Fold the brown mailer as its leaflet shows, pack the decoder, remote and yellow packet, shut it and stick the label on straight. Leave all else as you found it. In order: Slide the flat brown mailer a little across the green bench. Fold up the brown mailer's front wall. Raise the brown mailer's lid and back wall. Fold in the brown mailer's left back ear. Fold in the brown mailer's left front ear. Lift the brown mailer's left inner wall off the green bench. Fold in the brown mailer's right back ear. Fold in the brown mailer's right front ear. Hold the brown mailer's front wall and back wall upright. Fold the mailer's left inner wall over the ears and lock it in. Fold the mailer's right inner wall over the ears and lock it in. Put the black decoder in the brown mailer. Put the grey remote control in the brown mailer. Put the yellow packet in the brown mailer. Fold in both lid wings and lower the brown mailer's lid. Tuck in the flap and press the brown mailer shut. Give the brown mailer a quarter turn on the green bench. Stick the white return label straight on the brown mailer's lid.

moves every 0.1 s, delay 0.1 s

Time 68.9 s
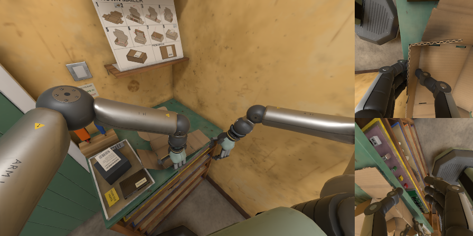C542 R551650344464593506537520409046t500467645i523531647m500531646r477531647e628558293 L497650328495600507447491584000t500510645i523493646m500493647r477493647e439541302 E484541

Lt500479488i500510495m500511494r500511494
hold
Li500510496m500511495r500511495
Lt500481490
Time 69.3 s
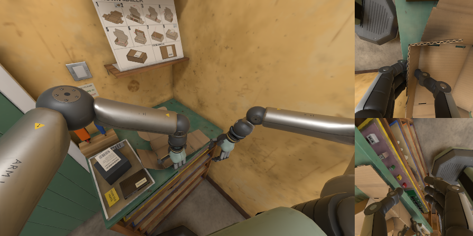C542 R551650344464593506537519409046t500467645i523531647m500531646r477531647e628558293 L497650328495600507447491584000t500509644i523493646m500493646r477493646e439541302 E484541

R497500498
R489503495 L499502498
R482505493 L499505498
R480504495
R481502499e490497516
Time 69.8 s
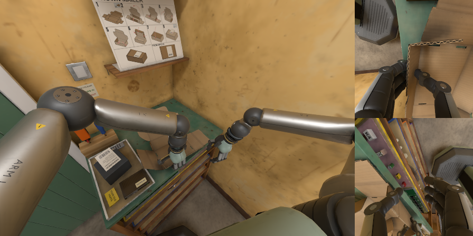C542 R546652343464593506536519409046t500467645i523531647m500531646r477531647e626559297 L497651328495600507447491584000t500509644i523493646m500493646r477493646e439542302 E484541

R487497509
R491492518
R490491520
R485491518t500500499
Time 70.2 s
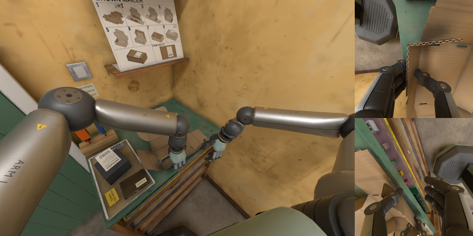C542 R541651348464593506536519409045t500468645i523531647m500531646r477531647e621557303 L497651328495600507447491584000t500509644i523493646m500493646r477494646e439542302 E484541

R481491514
R478492509499500499500 L500501498
R477493503498500498500t500499500 L500501498500501500500
R476493498497500497500t500498500
